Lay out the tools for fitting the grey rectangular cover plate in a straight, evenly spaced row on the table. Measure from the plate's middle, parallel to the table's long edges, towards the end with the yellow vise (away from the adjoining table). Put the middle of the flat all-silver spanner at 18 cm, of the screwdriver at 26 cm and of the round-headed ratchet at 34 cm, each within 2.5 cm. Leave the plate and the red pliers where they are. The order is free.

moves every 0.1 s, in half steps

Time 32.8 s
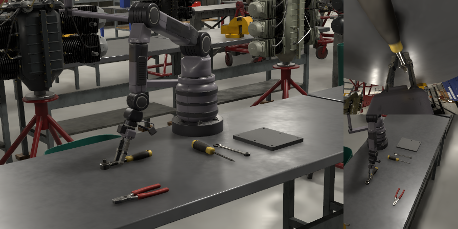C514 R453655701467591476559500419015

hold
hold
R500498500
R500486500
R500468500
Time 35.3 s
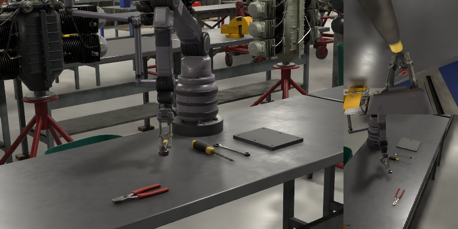C514 R493643700498591459600500494015

R558498500500462500500
R557500498500462500500
R557500498500462500500
R558500500500462500500
R558504500500462500500
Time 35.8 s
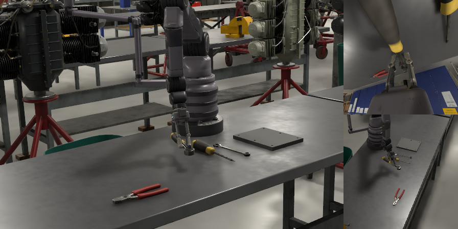C514 R509643700512591461595500530015

R555510499500462500500
R551520498500460500500
R544530498500462500500
R530538499500472500500
R517540500500484500500
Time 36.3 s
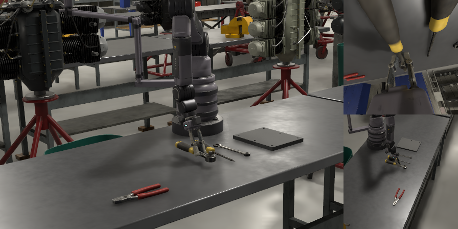C514 R520651699523591467582500558015

R506532500499492498500
R500522500
R497512499500500500500
R500506500500500500515
hold
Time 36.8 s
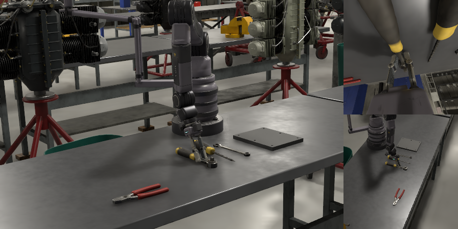C514 R521655699525591467580500560016

hold
hold
hold
hold
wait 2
R500476500
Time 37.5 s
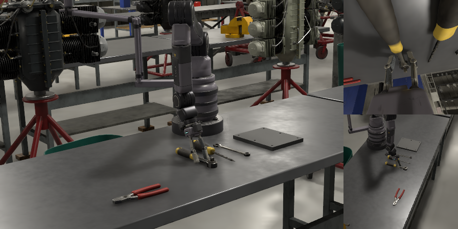C514 R521655699525591467580500560030

R498450501
R500424504
R499410515501502502540
R500412534500500500540
R502424551500500500540
